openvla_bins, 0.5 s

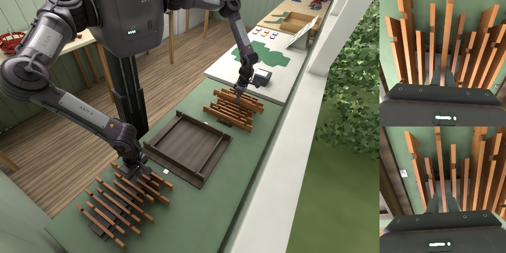R -228 218 835, -5 68 73, -54 60 -59, 22. L 313 -173 1248, -5 68 73, -53 60 -60, 9. Base. Camera 850, 5 -68 -73

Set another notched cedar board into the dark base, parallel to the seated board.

128 128 128 128 128 128 52 111 135 80 131 87 83 1 128 128 128
